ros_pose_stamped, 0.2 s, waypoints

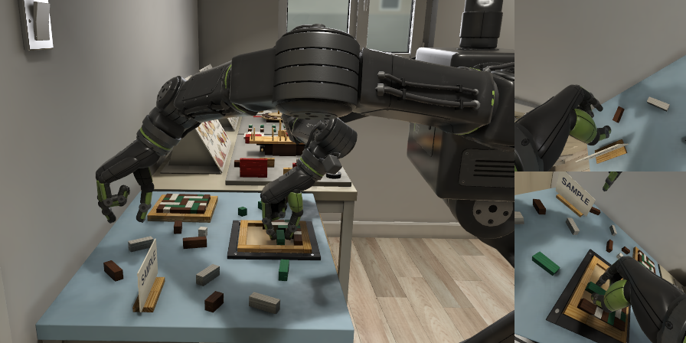R 366 26 31, 0 0 -100, 100 9 0, 6, tips 15 31 124, 16 60 126, 7 45 63, -10 43 56, -22 42 51. L 622 182 118, 0 0 -100, -99 -17 0, 20, tips 15 -22 124, 16 -71 126, 6 -43 74, -10 -40 66, -22 -39 60. Base. Camera 318 912 419, 10 -95 -28, -99 -11 1
right_pose: {position: {x: 0.3656, y: 0.0264, z: 0.0307}, orientation: {x: -0.673, y: -0.739, z: 0.002, w: 0.001}}
right_gripper: {position: 0.0060}
right_thumb: {thumb_x: 0.0150, thumb_y: 0.0314, thumb_z: 0.1245}
right_index: {index_x: 0.0158, index_y: 0.0600, index_z: 0.1259}
right_middle: {middle_x: 0.0066, middle_y: 0.0446, middle_z: 0.0629}
right_ring: {ring_x: -0.0100, ring_y: 0.0432, ring_z: 0.0558}
right_little: {little_x: -0.0218, little_y: 0.0417, little_z: 0.0510}
left_pose: {position: {x: 0.6224, y: 0.1816, z: 0.1178}, orientation: {x: 0.765, y: -0.644, z: -0.001, w: 0.001}}
left_gripper: {position: 0.0200}
left_thumb: {thumb_x: 0.0151, thumb_y: -0.0223, thumb_z: 0.1242}
left_index: {index_x: 0.0156, index_y: -0.0712, index_z: 0.1255}
left_middle: {middle_x: 0.0058, middle_y: -0.0433, middle_z: 0.0740}
left_ring: {ring_x: -0.0100, ring_y: -0.0398, ring_z: 0.0658}
left_little: {little_x: -0.0216, little_y: -0.0391, little_z: 0.0595}
base: {forward: 0.0000, left: 0.0000, turn_left: 0.000}

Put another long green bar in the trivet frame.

right_pose: {position: {x: 0.3671, y: 0.0263, z: 0.0318}, orientation: {x: -0.673, y: -0.739, z: 0.031, w: 0.026}}
right_gripper: {position: 0.0106}
right_thumb: {thumb_x: 0.0153, thumb_y: 0.0284, thumb_z: 0.1244}
right_index: {index_x: 0.0155, index_y: 0.0636, index_z: 0.1260}
right_middle: {middle_x: 0.0065, middle_y: 0.0447, middle_z: 0.0628}
right_ring: {ring_x: -0.0101, ring_y: 0.0434, ring_z: 0.0557}
right_little: {little_x: -0.0213, little_y: 0.0413, little_z: 0.0514}
left_pose: {position: {x: 0.6224, y: 0.1816, z: 0.1178}, orientation: {x: 0.765, y: -0.644, z: -0.001, w: 0.000}}
left_gripper: {position: 0.0203}
left_thumb: {thumb_x: 0.0153, thumb_y: -0.0227, thumb_z: 0.1242}
left_index: {index_x: 0.0155, index_y: -0.0713, index_z: 0.1255}
left_middle: {middle_x: 0.0057, middle_y: -0.0433, middle_z: 0.0741}
left_ring: {ring_x: -0.0100, ring_y: -0.0398, ring_z: 0.0654}
left_little: {little_x: -0.0214, little_y: -0.0392, little_z: 0.0590}
base: {forward: 0.0000, left: 0.0002, turn_left: 0.000}
